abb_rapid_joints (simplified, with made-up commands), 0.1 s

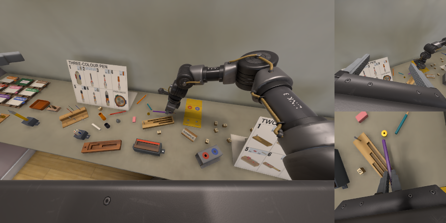R joints 89 8 -109 86 -54 0 -88, 541 0 87, 6 28 -96, 97 -24 -1, 9. L joints 73 109 -43 131 -29 17 -84, 424 418 533, 82 -51 -25, -57 -78 -25, 110. Torso joints 773. Base. Head 0 54. Camera 123 0 659, 59 0 -81, 0 -100 0
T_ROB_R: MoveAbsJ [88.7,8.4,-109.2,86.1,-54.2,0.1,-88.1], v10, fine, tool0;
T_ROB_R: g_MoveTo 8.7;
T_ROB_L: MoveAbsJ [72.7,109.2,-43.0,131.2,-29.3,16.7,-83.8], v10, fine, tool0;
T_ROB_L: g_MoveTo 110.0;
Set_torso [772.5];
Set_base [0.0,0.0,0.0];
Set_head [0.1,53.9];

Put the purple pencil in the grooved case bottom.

T_ROB_R: MoveAbsJ [88.8,7.4,-110.1,84.4,-51.9,4.1,-97.9], v80, fine, tool0;
T_ROB_R: g_MoveTo 6.6;
